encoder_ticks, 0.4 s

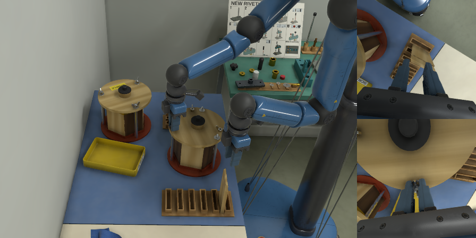R joints -41 49 31 0 -80 12, 539 177 188, 0 0 -100, -48 88 0, 14. L joints 26 -11 124 0 -113 0, 327 339 216, 0 0 -100, -44 90 0, 30. Torso joints 828. Base. Camera 448 1275 1149, 5 -76 -64, -99 -11 5
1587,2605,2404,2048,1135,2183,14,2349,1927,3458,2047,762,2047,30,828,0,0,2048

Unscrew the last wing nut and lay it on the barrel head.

1587,2604,2406,2048,1134,2182,39,2349,1927,3458,2047,762,2047,30,828,0,0,2048
